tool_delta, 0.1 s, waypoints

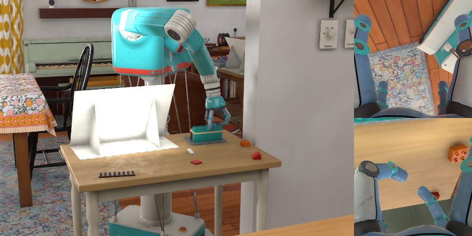R 175 506 1992, 18 98 -11, 85 -21 -49, 24, tips 0 -19 111, 93 0 112, 0 19 111, -90 0 114. L -78 863 2734, 5 100 -6, 78 -8 -62, 126, tips 0 73 123, 73 0 123, 0 -73 123, -73 0 123. Base. Camera 1339, 0 23 97, 100 0 0

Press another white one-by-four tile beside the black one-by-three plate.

R477498498505503482501t500500500i503500497m500501500r496500496 L500500500500500500500 B500500500
